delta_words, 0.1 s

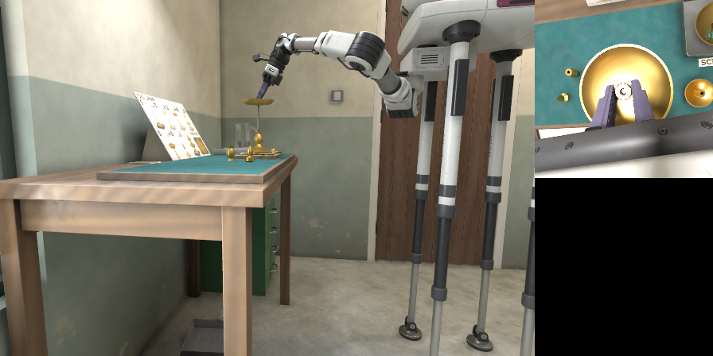R -33 -154 1224, -47 88 2, 4 0 100, 21. Base. Camera 894, 0 12 99, 100 0 0

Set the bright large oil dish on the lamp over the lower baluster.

R down 4 tipaway 0 close 9
